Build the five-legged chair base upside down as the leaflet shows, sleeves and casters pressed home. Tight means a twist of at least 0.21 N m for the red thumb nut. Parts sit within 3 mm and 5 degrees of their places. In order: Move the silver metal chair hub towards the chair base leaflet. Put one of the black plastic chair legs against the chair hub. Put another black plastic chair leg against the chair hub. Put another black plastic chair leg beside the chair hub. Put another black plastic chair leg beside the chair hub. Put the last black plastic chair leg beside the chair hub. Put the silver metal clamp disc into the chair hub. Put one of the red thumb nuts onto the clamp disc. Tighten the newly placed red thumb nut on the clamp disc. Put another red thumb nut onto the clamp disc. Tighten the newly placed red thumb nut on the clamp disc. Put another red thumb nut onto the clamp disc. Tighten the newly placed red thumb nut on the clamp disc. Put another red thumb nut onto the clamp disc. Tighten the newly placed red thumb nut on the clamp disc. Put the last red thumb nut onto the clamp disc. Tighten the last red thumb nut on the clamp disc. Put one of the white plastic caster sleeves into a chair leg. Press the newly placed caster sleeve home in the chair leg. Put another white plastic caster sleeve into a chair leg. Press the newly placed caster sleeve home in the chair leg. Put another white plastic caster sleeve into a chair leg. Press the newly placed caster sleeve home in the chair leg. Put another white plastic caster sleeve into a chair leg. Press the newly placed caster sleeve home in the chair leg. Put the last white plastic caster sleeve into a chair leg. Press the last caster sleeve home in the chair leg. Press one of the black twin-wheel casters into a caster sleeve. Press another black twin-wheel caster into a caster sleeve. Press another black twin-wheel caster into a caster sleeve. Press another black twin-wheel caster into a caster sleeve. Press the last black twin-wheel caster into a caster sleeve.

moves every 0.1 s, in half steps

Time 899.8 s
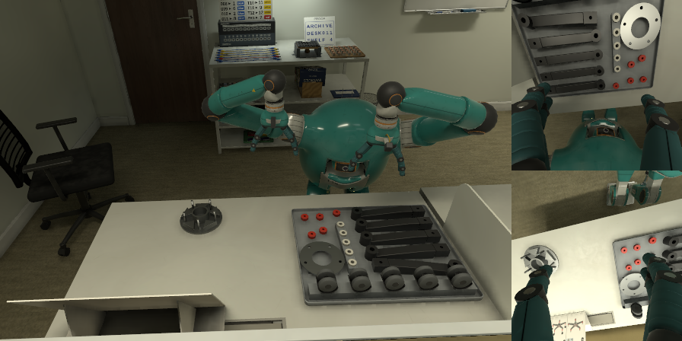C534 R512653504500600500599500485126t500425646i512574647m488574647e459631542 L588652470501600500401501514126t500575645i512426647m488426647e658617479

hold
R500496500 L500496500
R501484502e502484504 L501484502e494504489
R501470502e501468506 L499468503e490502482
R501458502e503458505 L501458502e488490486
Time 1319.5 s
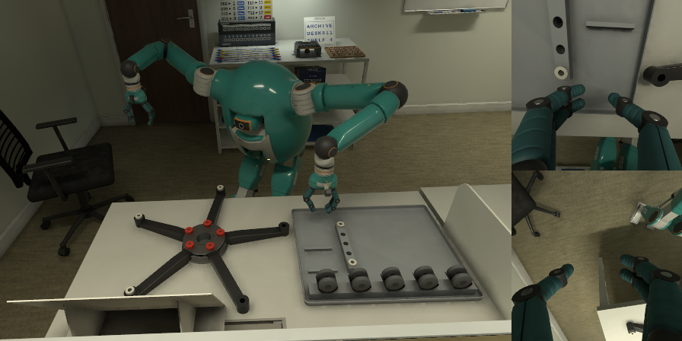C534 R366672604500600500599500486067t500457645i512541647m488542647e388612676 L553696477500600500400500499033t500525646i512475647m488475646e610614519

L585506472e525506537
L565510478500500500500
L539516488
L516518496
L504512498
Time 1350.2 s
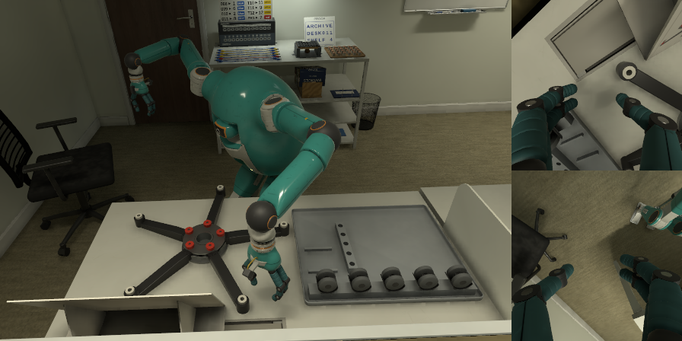C534 R362672631500600500588500453067t500457645i512541647m488542647e407612691 L503694396503600494416505553056t500537645i512464647m488464646e544617458

L526494506501462502500
L527494508501464502500
L525494509500464500500
L526494506500462500500
L526494506501462502500
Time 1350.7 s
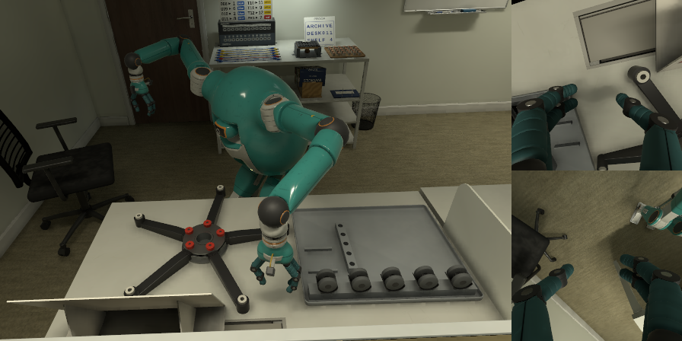C534 R362672631500600500588500453067t500457645i512541647m488542647e407612691 L509692398504600495403505524056t500537645i512464647m488464646e550616460

L526494506499464503500
L524494507498464501500
L524494507500462500500
L524494507501464502500
L526494506499464503500
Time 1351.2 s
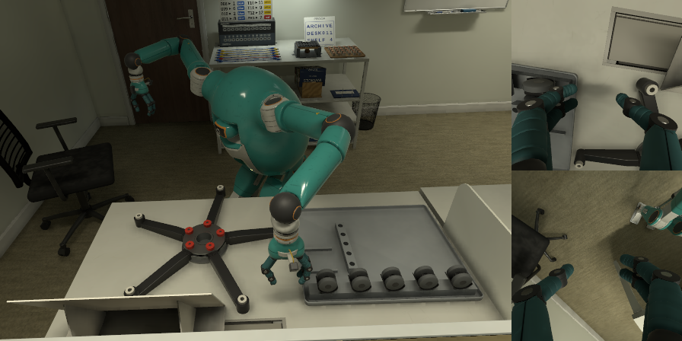C534 R362672631500600500588500453067t500457645i512541647m488542647e407612691 L517690400504600496401503485056t500537645i512464647m488464646e555615463

L526494506498462501500
L526494506500462500500
L526494506500464500500
L526494506500464500500
L525494509498462501500
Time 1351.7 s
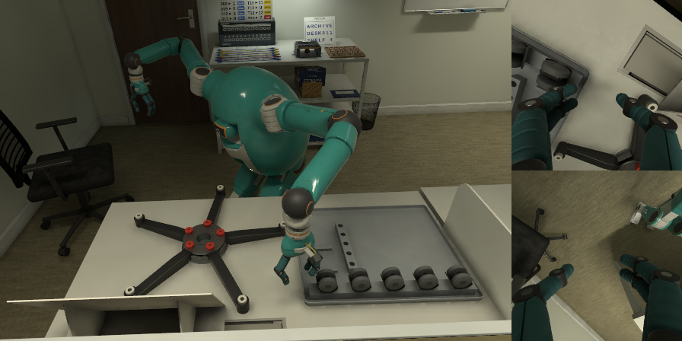C534 R362672631500600500588500453067t500457645i512541647m488542647e407612691 L524688402505600496413502451056t500537645i512464647m488464646e559614466

L524494507498462501500
L526494506500462500500e517504511
L526494506500464500500
L526494506498464501500
L527494508498462501500
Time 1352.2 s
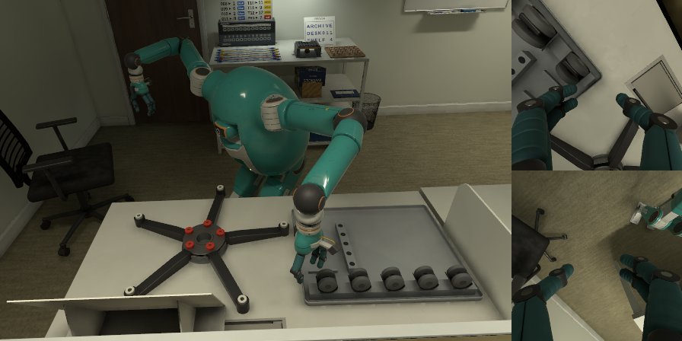C534 R362672631500600500588500453067t500457645i512541647m488542647e407612691 L532687404505600497436501423056t500537645i512464647m488464646e564614470

L524494507498462501500
L524494507500464500500
L526494506500464500500
L526494506498462501500
L526494506498462501500
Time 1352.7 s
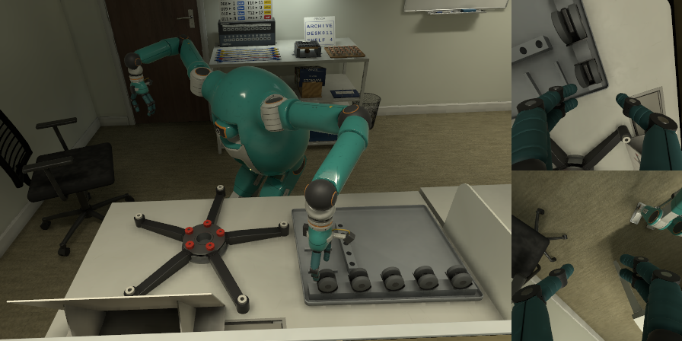C534 R362672631500600500588500453067t500457645i512541647m488542647e407612691 L539685406506600497467499406056t500537645i512464647m488464646e568614473

L526494506498464501500
L524494507498464501500
L522498506500466500500
L519504506500472500500
L513514502500484500500e505504504
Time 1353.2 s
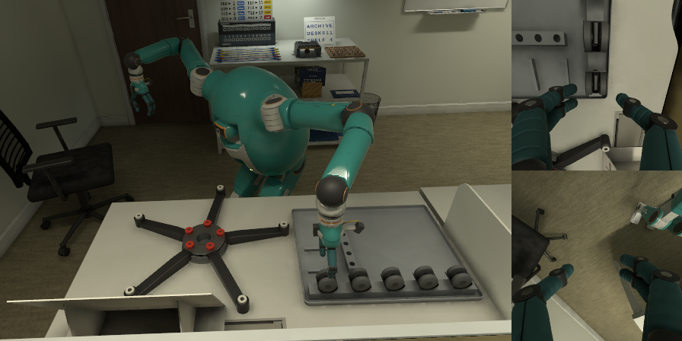C534 R362672631500600500588500453067t500457645i512541647m488542647e407612691 L545684407506600498499498400056t500537645i512464647m488464646e571613476

L505520502500494500500e503508501
L500512500
L500504500
hold
hold
hold
